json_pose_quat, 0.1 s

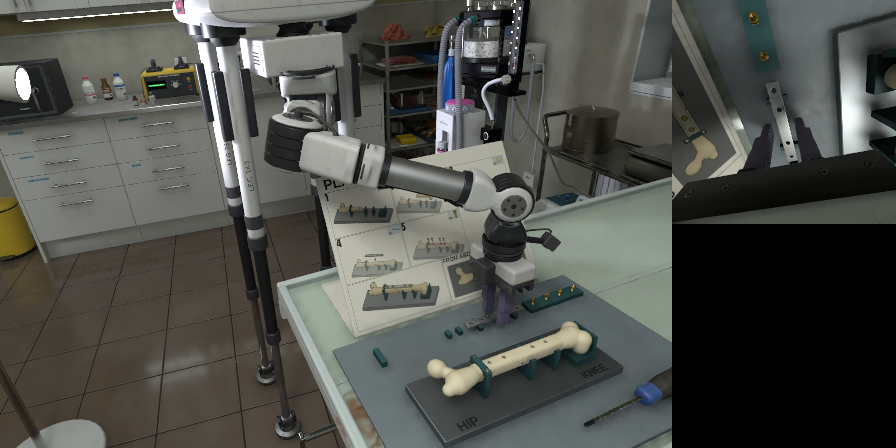R 780 108 30, 0 -1 -100, 100 -8 0, 30. Base. Camera 1256 -398 552, -82 35 -45, 43 90 -7
{"arm": {"position": [0.780, 0.108, 0.030], "rotation": [0.005, 0.734, 0.679, -0.003], "gripper": 0.030}, "base": [0.000, 0.000, 0.000]}

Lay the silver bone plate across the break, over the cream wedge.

{"arm": {"rotation": [0.004, 0.734, 0.679, 0.001], "gripper": 0.010}}
